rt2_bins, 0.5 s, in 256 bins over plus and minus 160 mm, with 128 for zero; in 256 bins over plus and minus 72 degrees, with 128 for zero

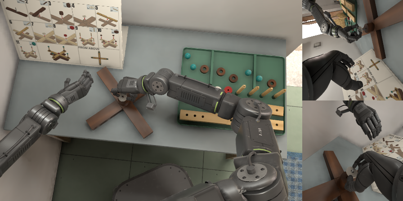R 485 -51 78, -5 32 -94, 64 74 22, 14, tips 14 21 90, 15 57 92, 5 37 54, -8 34 49, -18 34 45. L 578 64 175, 83 -21 -51, 26 97 2, 49, tips 13 -8 104, 18 -70 106, 3 -70 105, -10 -71 102, -23 -73 91. Base. Camera 187 -37 1130, 23 -10 -97, -40 -92 0

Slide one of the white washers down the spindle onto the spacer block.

0 128 128 127 128 128 128 255 128 128 128 129 127 127 128 129 127 128 129 127 128 129 127 128 128 128 128 128 128 99 128 128 128 128 128 128 128 128 128 128 128 128 128 128 128 128 128 128
